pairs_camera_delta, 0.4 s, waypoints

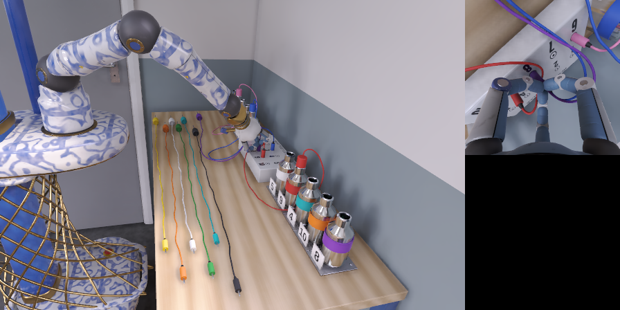R 100 -42 1104, 44 44 78, 57 -81 14, 1, tips 0 -6 130, 9 5 133, -8 5 133. Base. Camera 559, 6 -88 -47

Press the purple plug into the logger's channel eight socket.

position x=+0 y=+7 z=+4 rotation rx=+0.0 ry=-0.1 rz=+0.2 grip=-1 thumb thumb_x=+0 thumb_y=+2 thumb_z=-1 index index_x=-8 index_y=-5 index_z=-5 middle middle_x=+7 middle_y=-5 middle_z=-5 | base forward=-1 left=+1 turn_left=+0.0
